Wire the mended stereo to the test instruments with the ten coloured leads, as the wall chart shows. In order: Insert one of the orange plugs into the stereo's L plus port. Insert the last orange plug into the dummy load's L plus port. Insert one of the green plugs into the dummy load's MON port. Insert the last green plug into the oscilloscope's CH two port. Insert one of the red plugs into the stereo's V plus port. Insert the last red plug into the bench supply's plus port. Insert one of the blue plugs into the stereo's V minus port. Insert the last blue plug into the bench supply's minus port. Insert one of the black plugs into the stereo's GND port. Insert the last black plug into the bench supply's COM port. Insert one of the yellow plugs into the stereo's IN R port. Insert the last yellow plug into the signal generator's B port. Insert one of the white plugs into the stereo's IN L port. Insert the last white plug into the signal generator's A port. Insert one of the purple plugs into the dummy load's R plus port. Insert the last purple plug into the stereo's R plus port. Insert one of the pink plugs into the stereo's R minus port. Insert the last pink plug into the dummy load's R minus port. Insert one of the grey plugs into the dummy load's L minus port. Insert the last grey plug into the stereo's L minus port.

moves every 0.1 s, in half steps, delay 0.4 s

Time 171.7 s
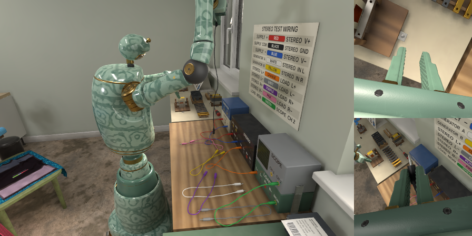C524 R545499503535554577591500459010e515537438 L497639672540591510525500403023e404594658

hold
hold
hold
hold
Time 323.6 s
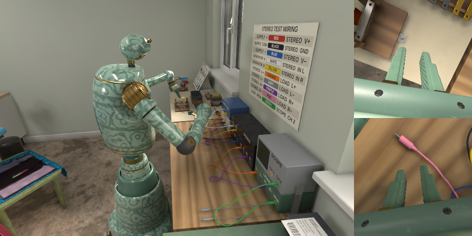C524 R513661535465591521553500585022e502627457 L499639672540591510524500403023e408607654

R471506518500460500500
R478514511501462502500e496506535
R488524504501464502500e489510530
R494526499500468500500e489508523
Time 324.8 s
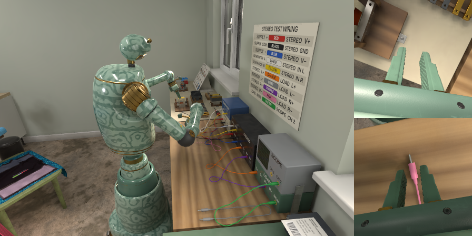C524 R501668542459591495490500599022e503627475 L499639672540591510524500403023e408607654

R497530500
R497518500
hold
hold
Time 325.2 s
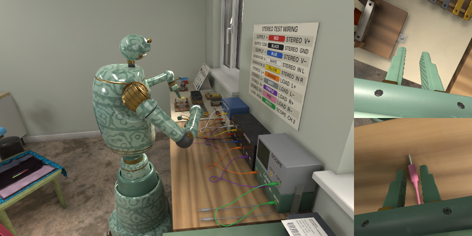C524 R501672542459591495488500599022e501629475 L499639672540591510524500403023e408607654

hold
R502502499500500500478
hold
hold
hold
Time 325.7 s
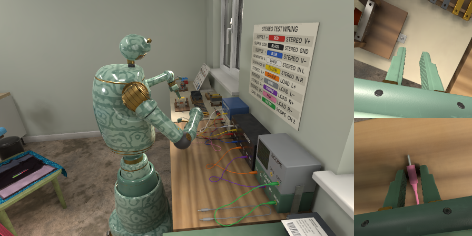C524 R500675542459591495487500599022e499631476 L499639672540591510524500403023e408607654

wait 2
R502480499
R506456498499502498500
R510436500500504500500
R513426501500508503500e543462494
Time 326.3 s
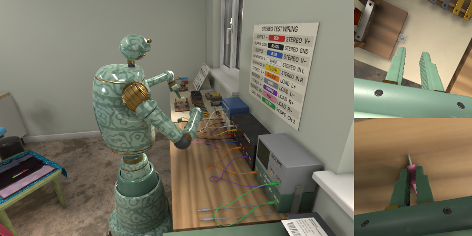C524 R500675542459591495487500599010e499631476 L499639672540591510524500403023e408607654

R520424503500518503500
R526428506500530503500
R532432507501536504500
R533436506501538504500
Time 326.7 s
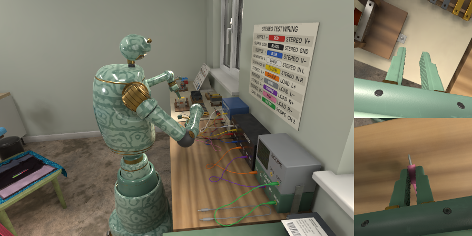C524 R502667542460591496489500599010e504626475 L499639672540591510524500403023e408607654

R535438507501538504500
R535438507501538504500
R533438506501538504500e520470486
R533438506501538504500e515472487
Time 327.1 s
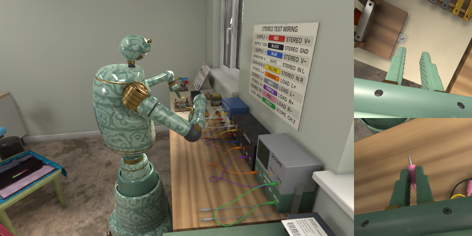C524 R507652543458591504508500600010e512618472 L499639672540591510524500403023e408607654

R533438506502538503500
R536438506502536503500
R536438506502536503500
R536438506502538503500
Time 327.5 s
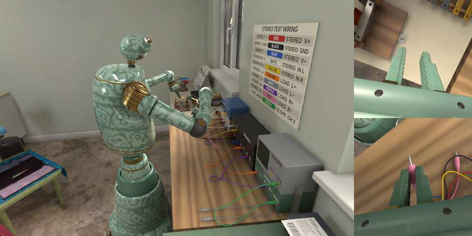C524 R515638544458589517536500593010e518610468 L499639672540591510524500403023e408607654

R535438507502538503500
R536436506502538503500
R535434504504538502500e511470492
R533430506504538502500
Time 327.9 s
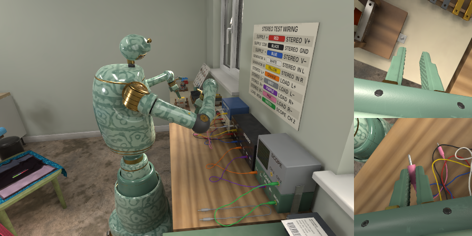C524 R522625545462588529561500579010e521603465 L499639672540591510524500403023e408607654

R529422506507536503500
R525410504508536504500
R520398503510534503500
R513390505512532503500
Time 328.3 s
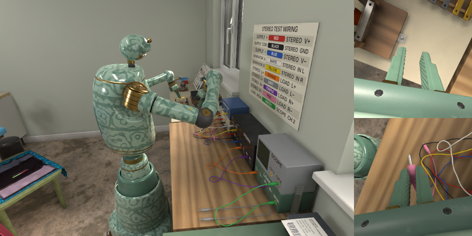C524 R531609547471586542583500556010e525593462 L499639672540591510524500403023e408607654

R508388504513530505500e508448497
R502390503513528505500
R502398503514524502500
R502410503513520501500
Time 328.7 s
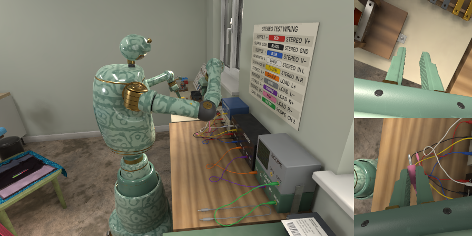C524 R536592548481583552594500535010e527584460 L499639672540591510524500403023e408607654

R502424503510518500500
R503436500507516500500
R503442500507514500500
R501444502507512500500
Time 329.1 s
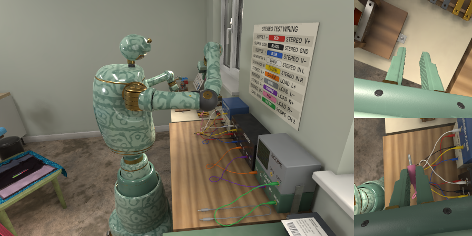C524 R537569548491577563599500514010e528572459 L499639672540591510524500403023e408607654

R501444502507512500500
R503442500507514500500
R503442500507514500500
R500440500509514499500e496470508
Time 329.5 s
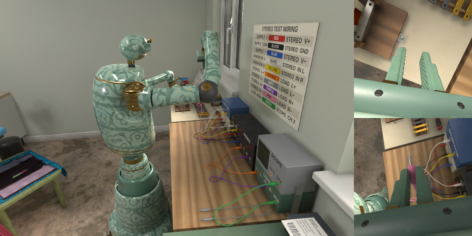C524 R538554549499573569600500502010e528563459 L499639672540591510524500403023e408607654

R501430502509516499500
R503416500510520497500
R504400499512524496500
R504390499515526497500
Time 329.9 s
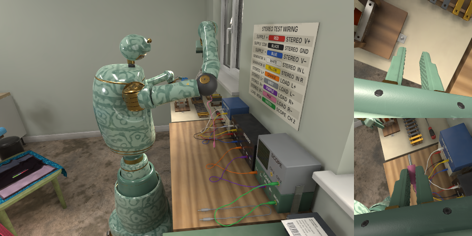C524 R538542549506569572600500492010e527556459 L499639672540591510524500403023e408607654

R506388501515526497500
R506394501514526495500
R503416500511520495500
R502442499507514495500
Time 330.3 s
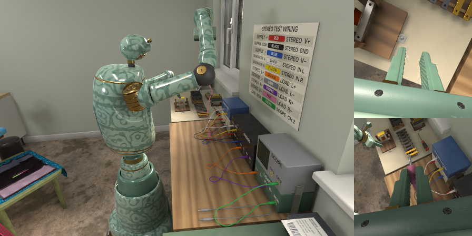C524 R539524549517563575598500478010e525545461 L499639672540591510524500403023e408607654

R502472499503508498500
hold
hold
hold
